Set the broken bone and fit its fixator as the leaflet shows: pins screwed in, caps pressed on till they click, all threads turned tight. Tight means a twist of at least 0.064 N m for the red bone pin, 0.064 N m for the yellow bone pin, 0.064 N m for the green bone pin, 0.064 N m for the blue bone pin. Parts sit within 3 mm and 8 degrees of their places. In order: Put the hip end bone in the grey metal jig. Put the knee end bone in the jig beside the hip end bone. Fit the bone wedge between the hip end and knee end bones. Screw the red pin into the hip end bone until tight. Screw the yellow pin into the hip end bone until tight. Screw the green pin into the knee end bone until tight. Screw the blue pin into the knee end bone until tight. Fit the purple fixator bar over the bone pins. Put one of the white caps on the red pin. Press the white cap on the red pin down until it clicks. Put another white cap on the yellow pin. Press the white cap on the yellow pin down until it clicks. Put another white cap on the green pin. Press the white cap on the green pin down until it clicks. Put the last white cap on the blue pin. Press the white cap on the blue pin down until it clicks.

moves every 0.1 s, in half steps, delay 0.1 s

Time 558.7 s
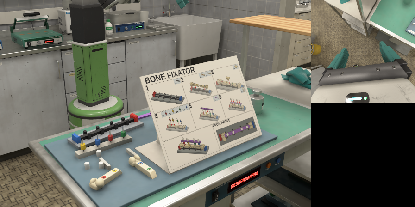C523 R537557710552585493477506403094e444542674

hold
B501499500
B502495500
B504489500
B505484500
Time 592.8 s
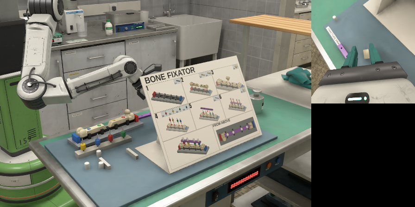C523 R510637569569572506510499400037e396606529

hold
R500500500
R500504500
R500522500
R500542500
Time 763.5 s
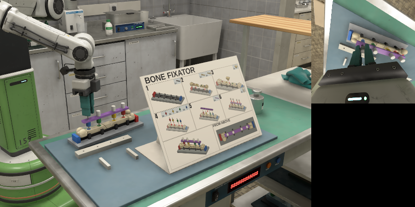C523 R441625525500600500532500595014e369528509

R498516500
hold
hold
R500500502500500500512
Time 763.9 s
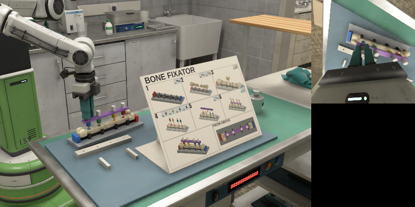C523 R441628524500600500532500595014e370530509

hold
hold
hold
hold
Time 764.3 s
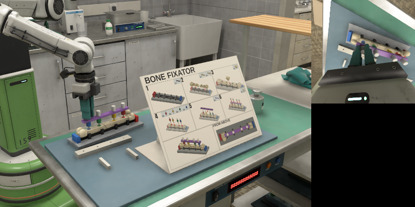C523 R441628524500600500532500595014e369530509

hold
R500498500
R500484500
R498472500
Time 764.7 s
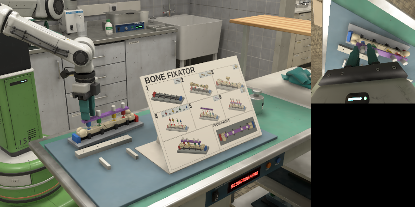C523 R441628524500600500532500595026e370530509

R498476500
R500488500
hold
hold
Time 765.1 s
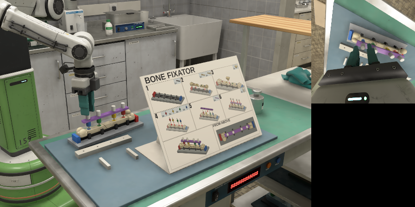C523 R441624524500600500532500595026e369527510

R500500500500500500480
hold
hold
hold
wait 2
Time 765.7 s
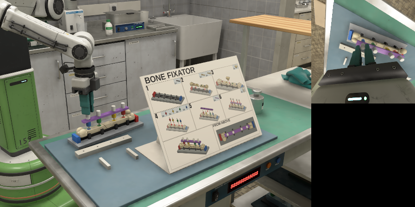C523 R441624524500600500532500595010e369527510

hold
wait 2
R500504500
R500508500
R500512500
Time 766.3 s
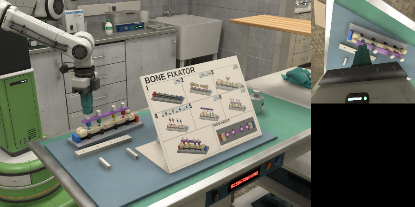C523 R441624524500600500532500595002e369527510

R498516500
R498520500
R498524500
hold
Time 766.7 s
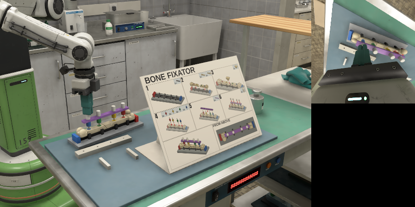C523 R441625525500600500532500595002e369528509

hold
R498496500
R498466502500500502540
R494430510500500500540
R486410524500500500540
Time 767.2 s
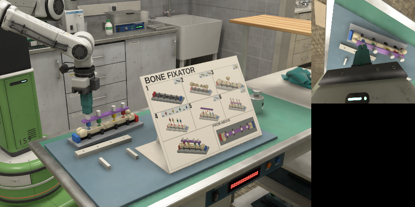C523 R441622525500600500532500595002e369526510

R474414542500500500540e460452526
R466426554500500500540e450478524
R466448548502500500540e454502518
R476468536502500500534e464518508
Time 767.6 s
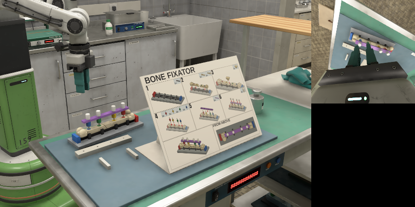C523 R436604532500600499532501595026e361516515

R488486518e484514504
Re494508500
hold
R500500500
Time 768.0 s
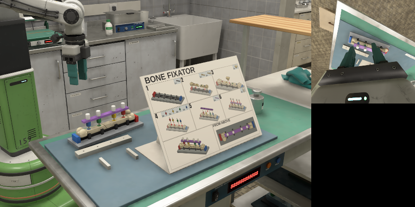C523 R433600537500600500532500595054e356518517

hold
hold
hold
hold
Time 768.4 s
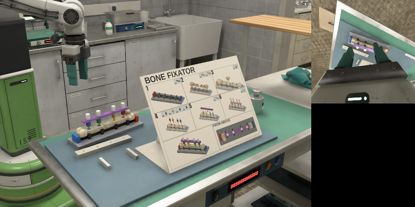C523 R433600537500600500532500595060e356518516

hold
hold
hold
hold
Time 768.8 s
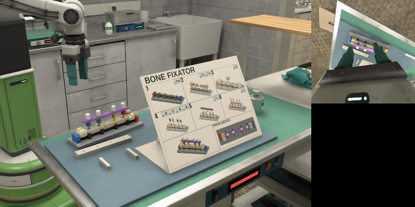C523 R433600537500600500532500595060e356518516

done
